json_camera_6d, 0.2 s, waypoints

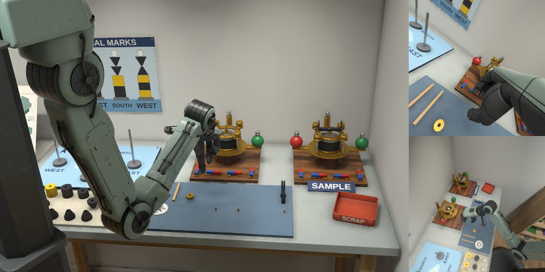R -1 87 1511, 6 89 45, 15 -46 88, 37, tips 19 28 149, 31 84 150, 8 84 150, -13 49 79. Base. Camera 878, -6 -89 -46
{"arm": {"position": [-0.001, 0.087, 1.511], "rotation": [-0.987, -0.019, 0.161, 0.152, -0.457, 0.877], "gripper": 0.037, "thumb": [0.019, 0.028, 0.149], "index": [0.031, 0.084, 0.150], "middle": [0.008, 0.084, 0.150], "ring": [-0.013, 0.049, 0.079]}, "base": [0.000, 0.000, 0.000]}

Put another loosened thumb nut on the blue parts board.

{"arm": {"position": [0.026, 0.049, 1.527], "rotation": [-0.986, -0.018, 0.163, 0.153, -0.460, 0.875], "gripper": 0.036, "thumb": [0.019, 0.029, 0.149], "index": [0.031, 0.084, 0.150], "middle": [0.008, 0.083, 0.150], "ring": [-0.013, 0.048, 0.080]}, "base": [0.000, 0.000, 0.000]}
